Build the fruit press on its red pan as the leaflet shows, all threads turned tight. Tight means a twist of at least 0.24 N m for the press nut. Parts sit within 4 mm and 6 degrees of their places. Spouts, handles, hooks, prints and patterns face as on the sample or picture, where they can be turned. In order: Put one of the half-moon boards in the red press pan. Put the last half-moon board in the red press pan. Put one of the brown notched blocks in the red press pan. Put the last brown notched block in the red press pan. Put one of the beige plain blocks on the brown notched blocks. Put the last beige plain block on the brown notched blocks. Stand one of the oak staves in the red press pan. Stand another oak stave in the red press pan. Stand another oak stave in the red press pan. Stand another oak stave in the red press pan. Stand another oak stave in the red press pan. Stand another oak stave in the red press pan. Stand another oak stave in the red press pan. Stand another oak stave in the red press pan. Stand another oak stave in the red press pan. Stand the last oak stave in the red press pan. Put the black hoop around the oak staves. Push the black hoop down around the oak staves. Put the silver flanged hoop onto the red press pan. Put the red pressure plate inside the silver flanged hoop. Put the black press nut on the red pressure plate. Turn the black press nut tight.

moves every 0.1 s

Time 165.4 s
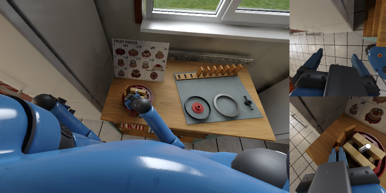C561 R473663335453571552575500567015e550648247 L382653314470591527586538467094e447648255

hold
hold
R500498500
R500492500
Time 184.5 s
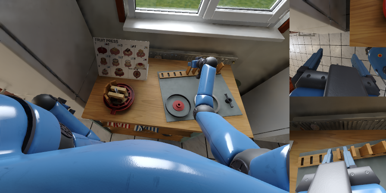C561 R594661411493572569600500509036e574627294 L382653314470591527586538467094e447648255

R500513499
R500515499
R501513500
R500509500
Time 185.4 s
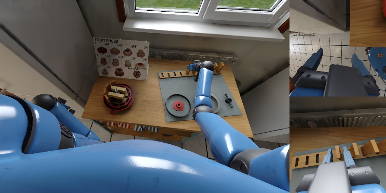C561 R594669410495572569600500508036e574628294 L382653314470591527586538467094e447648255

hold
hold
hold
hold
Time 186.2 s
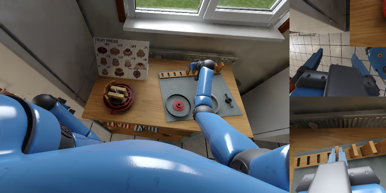C561 R594666410495572569600500508011e574628293 L382653314470591527586538467094e447648255

R487474496501499500500
R472474492501496500500
R457478488500493500500
R450483486500489500500
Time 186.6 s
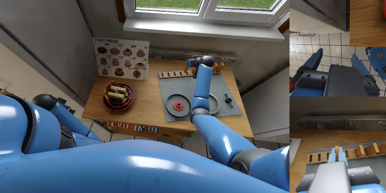C561 R582654407491572569599499514011e569631291 L382653314470591527586538467094e447648255

R448486485501486500500
R446489485501484501500
R446491485501483501500
R446492486501483501500
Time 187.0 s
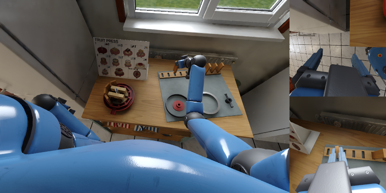C561 R559649401475571566593499536011e563634287 L382653314470591527586538467094e447648255

R445494485500483501500
R445494485501484500500
R446494485501484500500
R446495484500483501500
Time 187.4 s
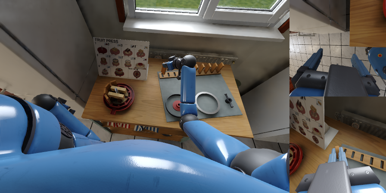C561 R535647394459570559582499558011e558635285 L382653314470591527586538467094e447648255

R447496484500483501500
R447497484501484501500
R446497484501484501500
R446498484500484501500
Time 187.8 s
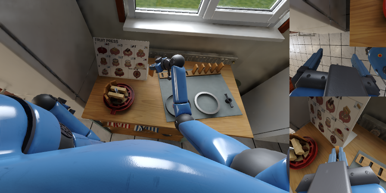C561 R511645387445569547565499576011e551635286 L382653314470591527586538467094e447648255

R447498484500484501500
R447499483501483501500
R448500483501483501500
R448501483500484501500
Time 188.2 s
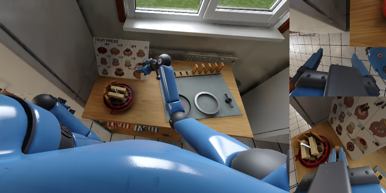C561 R487645380434568532543499590011e544633288 L382653314470591527586538467094e447648255

R448503483500485501500
R449506483500487501500
R452509484500489501500
R462515488500493501500
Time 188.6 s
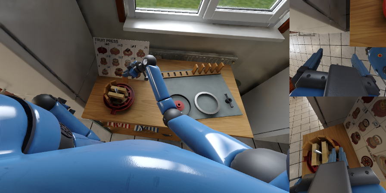C561 R467647373429567519526500597011e536629290 L382653314470591527586538467094e447648255

R474520492
R488519496
R497515499
R501508500
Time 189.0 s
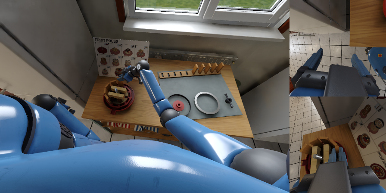C561 R457656371427567516522500598011e533629289 L382653314470591527586538467094e447648255

hold
hold
hold
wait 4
R500502499500499500500
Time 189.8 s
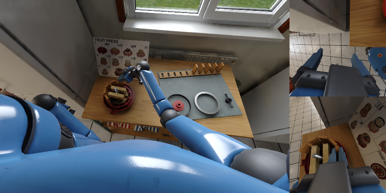C561 R457657371427567516522500598011e533629289 L382653314470591527586538467094e447648255

R501505499
R502506499
R502505499500500499500
R500506500499500497500
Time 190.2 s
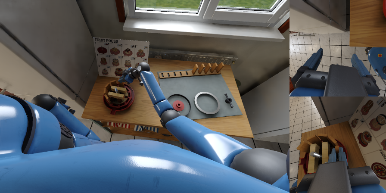C561 R458659370428568516521500598011e534630289 L382653314470591527586538467094e447648255

R497508501499500495500
R496509501499500495500
R497507500500500497500
R499504500500500499500
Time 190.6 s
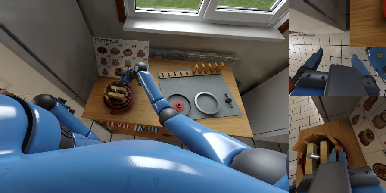C561 R457663370432572515521500598011e532628290 L382653314470591527586538467094e447648255

hold
R501500500
hold
R500500500
hold
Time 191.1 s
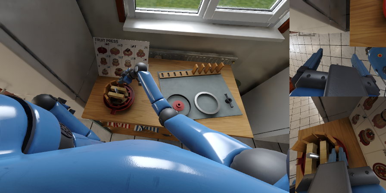C561 R457663371432572515521500598011e532628290 L382653314470591527586538467094e447648255

R500499500500500500510
hold
hold
hold
R500499500
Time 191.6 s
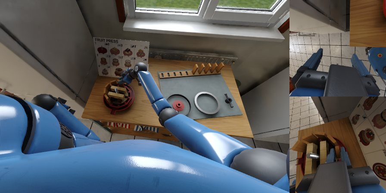C561 R457663371432572515521500598021e531628290 L382653314470591527586538467094e447648255

R500493500
R500485500
R503479500
R509476502500501500515
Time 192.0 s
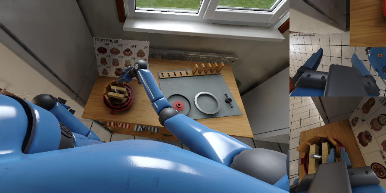C561 R457657371432572515521500598021e531627291 L382653314470591527586538467094e447648255

R523478506500503500500
R537482510500506500500
R547487513500509500500
R550492515500512500500
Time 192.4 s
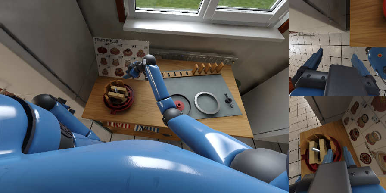C561 R472649375434572521530499595036e538629290 L382653314470591527587538467094e447648255

R551496515500514500500
R551498515500514500500
R551500515500514500500
R552501515500515500500
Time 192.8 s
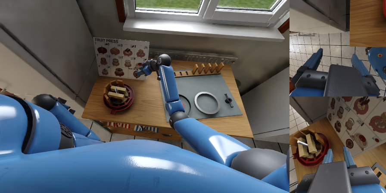C561 R495648381439572535549500587036e546633288 L382653314470591527586538467094e447648255

R552502516500515500500
R552503515500514500500
R552504515500514499500
R552505515500514499500
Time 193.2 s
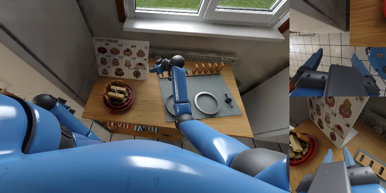C561 R518649388449572547567500574036e553635286 L382653314470591527586538467094e447648255

R551505514500514500500
R552506514500515500500
R553506514500515500500
R552506514500514500500
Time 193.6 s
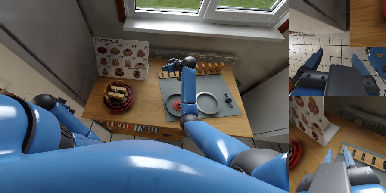C561 R541652394460572557582500557036e560635285 L382653314470591527586538467094e447648255

R552506514500514499500
R553507514500515499500
R553506514500515500500
R552506514500514500500
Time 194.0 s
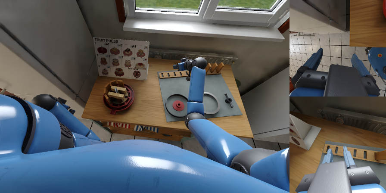C561 R565655401474572564593500538036e566634287 L382653314470591527586538467094e447648255

R552506513500514500500
R553506513500515500500
R552506513500514499500
R551506513500511499500
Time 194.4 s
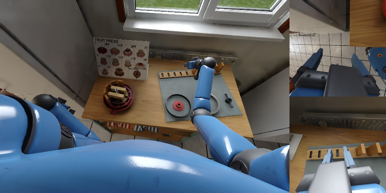C561 R588658407488572568599500517036e573630291 L382653314470591527586538467094e447648255

R547505512500508500500
R541504510500505500500
R529503507
R517502504
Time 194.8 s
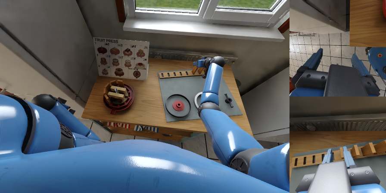C561 R606660411493572569600500509036e580623296 L382653314470591527586538467094e446648255

R507501502
hold
R500499500
hold
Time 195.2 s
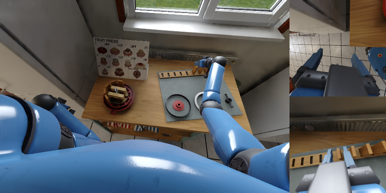C561 R608661412494572569600500509036e581622297 L382653314470591527586538467094e447648255

hold
R500504500
R500509500
R499513501
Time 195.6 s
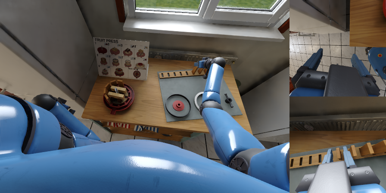C561 R608663412494572569600500509036e581622297 L382653314470591527586538467094e447648255

R500515501501500500500
R500513501
R500509500
R500504500
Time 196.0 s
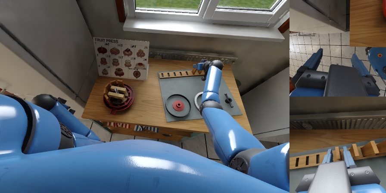C561 R608668412494572570600500509036e581622297 L382653314470591527586538467094e447648255

hold
hold
R500499500500500500464
hold
hold
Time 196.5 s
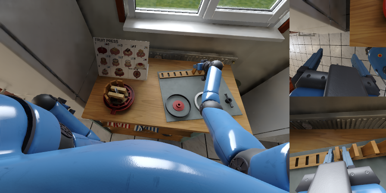C561 R608669412494572570600500509023e581622297 L382653314470591527586538467094e447648255

hold
hold
hold
R500498500
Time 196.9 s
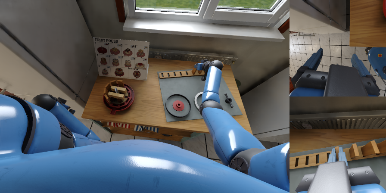C561 R608669412494572569600500509011e581622297 L382653314470591527586538467094e447648255

R500492500
R499485499
R495479498
R488475496
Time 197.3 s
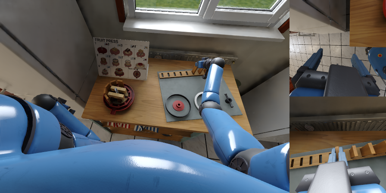C561 R606661412494572570600500509011e580623297 L382653314470591527586538467094e447648255

R474475491500498500500
R461479486500496500500
R454483484501495500500
R450487484501493500500
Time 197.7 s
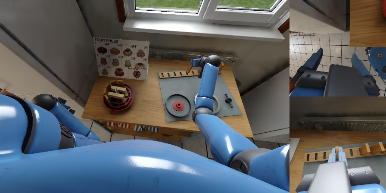C561 R589653406490571570599499515011e574629291 L382653314470591527586538467094e447648255

R449490483501492500500
R450491483501492501500
R450492483501492501500
R449493483501492500500
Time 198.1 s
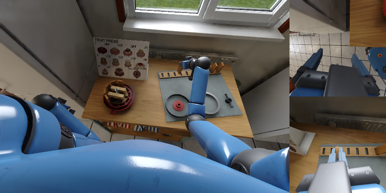C561 R567649398481570569596499527011e566635285 L382653314470591527586538467094e447648255

R449494483500493500500
R449495483500493501500
R450496482501492501500
R450495483501492501500
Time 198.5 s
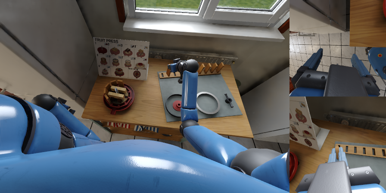C561 R544647390474569567593499537011e559639279 L382653314470591527586538467094e447648255

R450496483501493501500
R450497482501493500500
R449497482501492500500
R450497483500492501500
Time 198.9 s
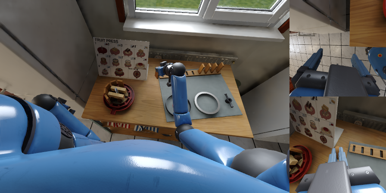C561 R522645383466568565588499547011e552641275 L382653314470591527586538467094e447648255

R450498482500493501500
R450499482501493501500
R450499483501492501500
R449500482500492501500
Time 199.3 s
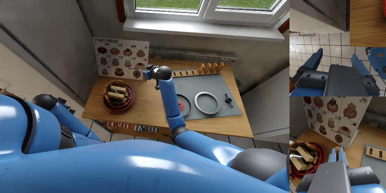C561 R499645375458568561582500557011e547641272 L382653314470591527586538467094e447648255

R449502482501493500500
R450504483501493500500
R451507483500493501500
R455510484500495501500
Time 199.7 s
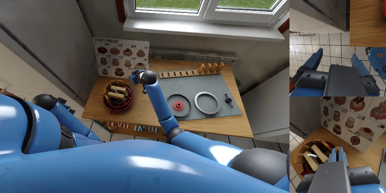C561 R477648368452567557576500565011e541641270 L382653314470591527586538467094e447648255

R464515487500497501500
R476519491501498500500
R489518495
R497514498
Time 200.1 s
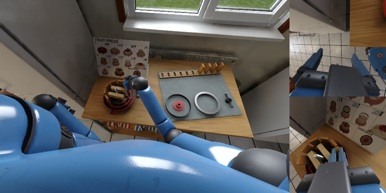C561 R468655364451567556575499566011e538641268 L382653314470591527586538467094e447648255

R501508500
hold
hold
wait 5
R499502500500499501500
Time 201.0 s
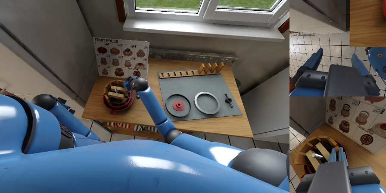C561 R468657364451567556575499566011e538642267 L382653314470591527586538467094e447648255

R499504499500499502500
R501505499
R502505499499500500500
R499506500498500498500
